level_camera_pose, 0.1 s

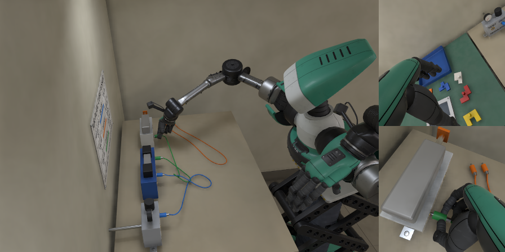R -173 899 1286, -33 90 -27, -10 25 96, 1, tips 17 35 106, 18 58 107, 6 44 63, -10 43 57, -22 42 51. L 274 561 558, 0 100 0, 97 0 23, 96, tips 15 12 123, 21 -106 124, 4 -106 125, -13 -107 122, -28 -104 102. Base. Camera 939, -2 54 84, 100 3 0
R457725571467590473490525596001t500500500i500500500m500500500r500500500l500500500 L568640390500600500597500523096t500500500i500500500m500500500r500500500l500500500 B500500500

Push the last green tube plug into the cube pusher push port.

R455725571467590473490525596000t503519489i504482489r500500499
